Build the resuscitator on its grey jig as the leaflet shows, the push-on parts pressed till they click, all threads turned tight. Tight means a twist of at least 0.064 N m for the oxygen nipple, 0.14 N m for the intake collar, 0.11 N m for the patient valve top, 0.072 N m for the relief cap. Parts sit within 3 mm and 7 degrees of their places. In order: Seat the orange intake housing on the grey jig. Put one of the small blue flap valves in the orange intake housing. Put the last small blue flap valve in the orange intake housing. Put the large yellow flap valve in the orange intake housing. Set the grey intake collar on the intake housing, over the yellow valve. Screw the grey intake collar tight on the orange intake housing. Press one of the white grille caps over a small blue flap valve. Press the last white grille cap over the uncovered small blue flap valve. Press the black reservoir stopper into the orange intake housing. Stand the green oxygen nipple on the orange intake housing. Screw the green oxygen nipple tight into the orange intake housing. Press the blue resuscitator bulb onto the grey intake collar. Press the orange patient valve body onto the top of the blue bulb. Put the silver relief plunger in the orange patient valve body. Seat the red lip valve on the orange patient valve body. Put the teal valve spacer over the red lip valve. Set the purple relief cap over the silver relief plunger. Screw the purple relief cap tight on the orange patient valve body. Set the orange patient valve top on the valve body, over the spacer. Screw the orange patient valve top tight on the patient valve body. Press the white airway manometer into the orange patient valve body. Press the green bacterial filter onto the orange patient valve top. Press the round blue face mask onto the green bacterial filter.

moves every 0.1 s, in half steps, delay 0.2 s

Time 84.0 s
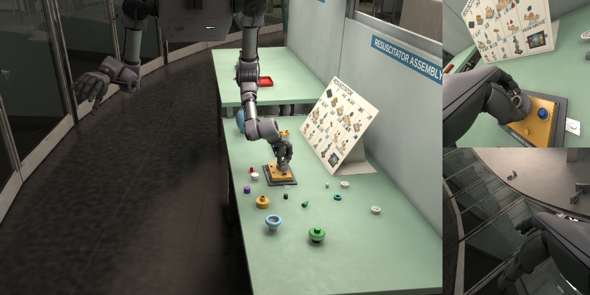C527 R394610547473566429516431430096t515488623i526605624m505606625r484606622l460602603e397628672 L564711629500600500436500423035t515478624i523429625m505428626r489460566l473462559e527630681

Lt500499500i499505500m500506500
L497504499498502501500i499505500
L497504499498504501500i499506500m500506500
L497504499500510500500i499507500m500506500
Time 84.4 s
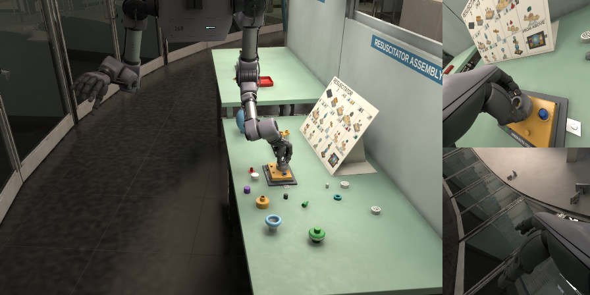C527 R394610547473566429516431430096t515488623i526605624m505606625r484606622l460602603e397628672 L564711629500600501436501423032t515480624i522434626m505432626r489460566l473462559e527630681

L496504498500520500500i499508499m500501500
L496506498498548501500i499509499m500500499
L494506499499580503500i499509499
L494506502499598503500
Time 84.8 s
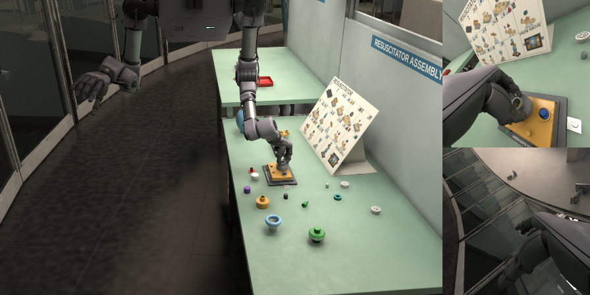C527 R394611547473566429516431430096t515488623i526605624m505606625r484606622l460602603e397628672 L565711629501600501430501429028t515480625i522438627m505437626r489460566l473462559e526629682

L494506502499604503500t501491499i500505498m500505499
L492506503501606502500t501481496i499509496m500509497r500500497l500500498
L493506504500604500500t502472492i499513494m500512495
L495506508500602500500t502474492i499514494m500511495r500500497l500500497
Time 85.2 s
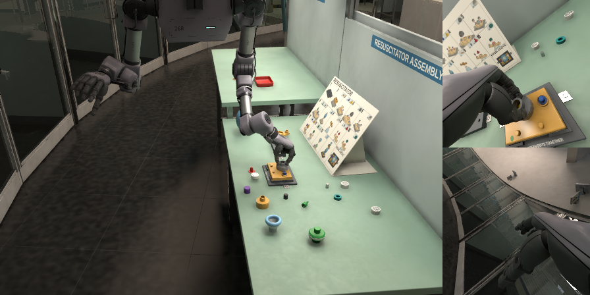C527 R394610547473566429516431430096t515488623i526605624m505606625r484606622l460602603e397628672 L565711629500600500401500489023t515478624i521442626m505437625r489460566l473462559e523624696

L498506508501606502500t502474492i499515494m500513495r500500497
L499504510501600502500t501474492l500500498
L502504511500594500500m500512495r500500497l500500498
L502504511502582499500
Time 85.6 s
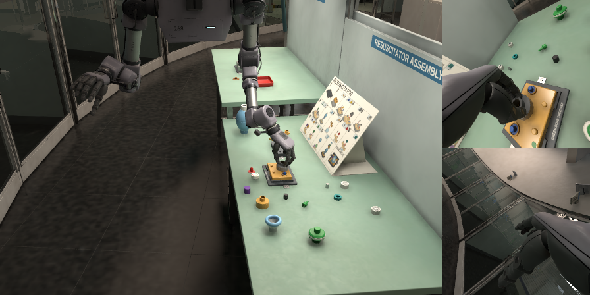C527 R394610547473566429516431430096t515488623i526605624m505606625r484606622l460602603e397628672 L563711628500600500422500562019t516475624i521443625m505439625r489460562l473462556e532616709

L506504510502562499500t500474492r500499497l500499498
L508504509502548499500
L508504509502546499500t499474492r500499498l500499498
L510504508501548497500
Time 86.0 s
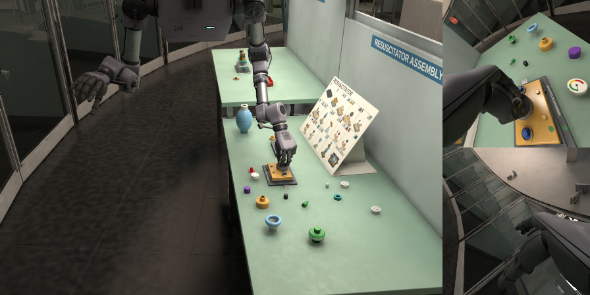C527 R394610547473565429516431430096t515488623i526605624m505606625r484606622l460602603e397628672 L563711628499600499470500595019t517475624i521443626m505439625r489460559l473462554e543612713

L510506508501550497500r500499499l500499498
L510506508503558498500
L512506507503570498500t501474491r500499499l500499499
L512506507502576499500
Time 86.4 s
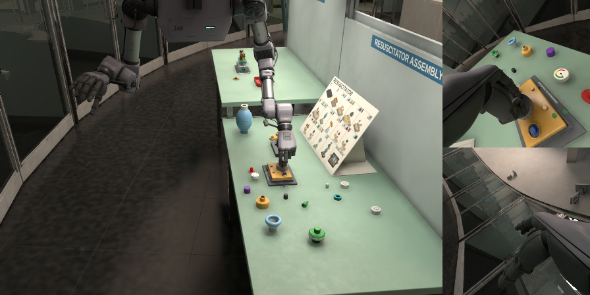C527 R394610547473565429516431430096t515488623i526605624m505606625r484606622l460602603e397628672 L562711629499600499504501600019t517475624i521443626m505439625r488459557l473461552e551610713

L513506506501586497500
L512506504501600497500
L514506503500604500500
L514506500500604500500
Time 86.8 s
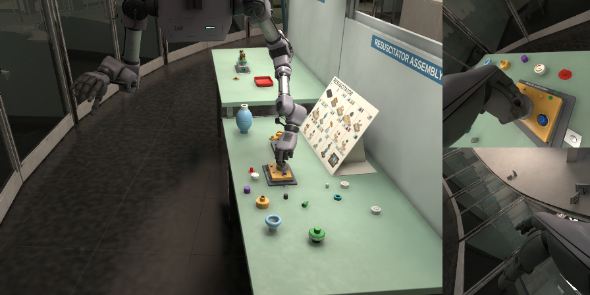C527 R394610547473565429516431430096t515488623i526605624m505606625r484606622l460602603e397628672 L562711630500600500557500582019t518474624i521442626m505439625r488458556l472460551e569607706

L513506499501606497500
L514506496500606496500
L513506494499604498500
L512506492499602498500
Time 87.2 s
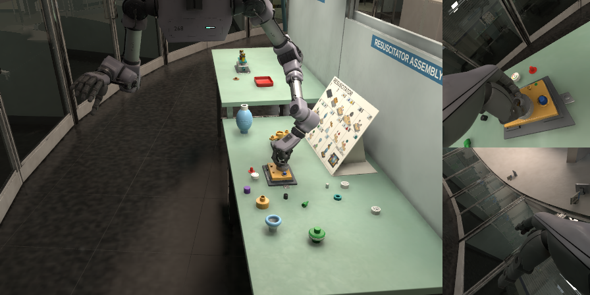C527 R394610548473566429516431430096t515488623i526605624m505606625r484606622l460602603e397628672 L562711631499600500598501518019t518474624i521442626m505438625r488458556l472460551e574612692

L511506491498606497500
L508506490498606497500
L505506490498604497500
L502504489499602498500
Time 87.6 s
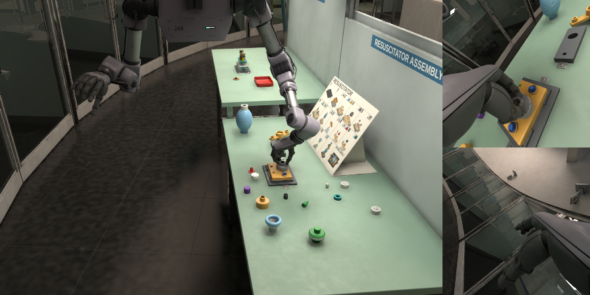C527 R394611548473566429516431430096t515488623i526605624m505606625r484606622l460602603e397628672 L563711631499600500583501444019t517473624i521442626m505437625r488458556l472460551e564623680

L500504488499570498500
hold
hold
L499504491497502499500
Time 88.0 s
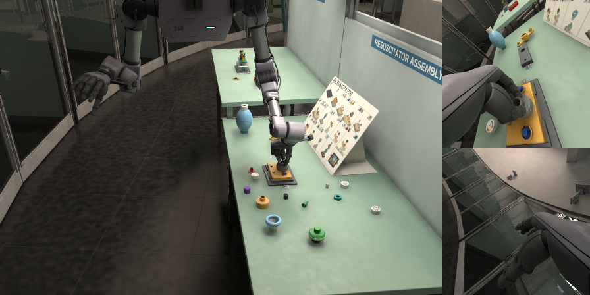C527 R394611548473566429516431430096t515488623i526605624m505606625r484606622l460602603e397628672 L564711631499600501529501404018t517473624i521442626m505437625r488458556l472460551e547630673

hold
hold
L497504492t501479494i499513495m500512495
L497504495497498499500t500491498i500506498m500505498
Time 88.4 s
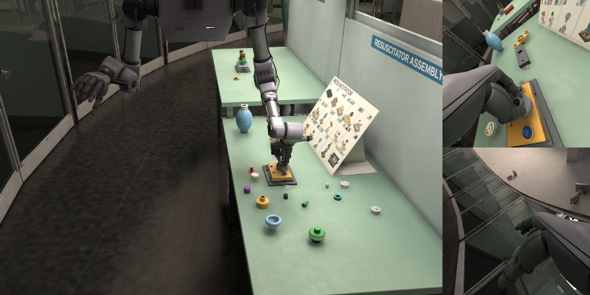C527 R394611548473566429516431430096t515488623i526605624m505606625r484606622l460602603e397628672 L564711631500600501527501404018t516473624i521442626m505437625r488458556l472460551e546630673

Lt500501500i500499500m500500501
L497504495498498501500m500499500
L497504495498498501500i500499500
L497504495498496501500t500500499i500499500m500499500
L498504497498486501500t500502500i500498500m500498500
